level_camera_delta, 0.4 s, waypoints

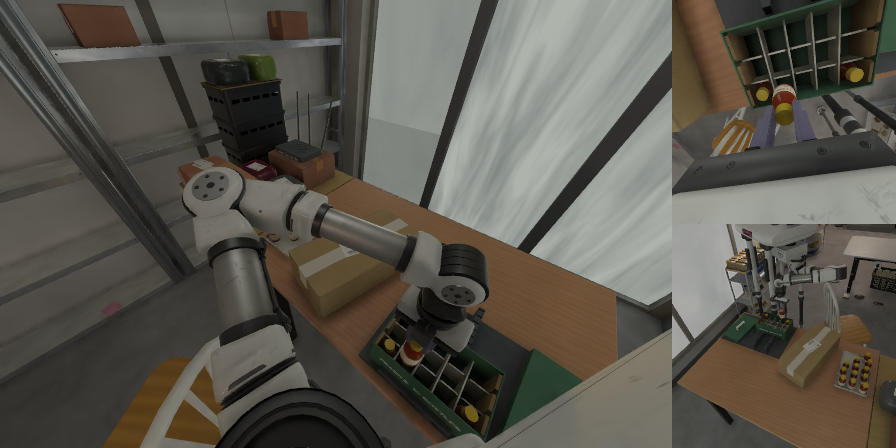R 165 472 182, 0 100 0, 74 0 -67, 24. Base. Head -21 41. Camera 668, 0 66 75, 100 0 0

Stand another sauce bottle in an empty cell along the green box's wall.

R500543500500500500496 B500500500 E501500
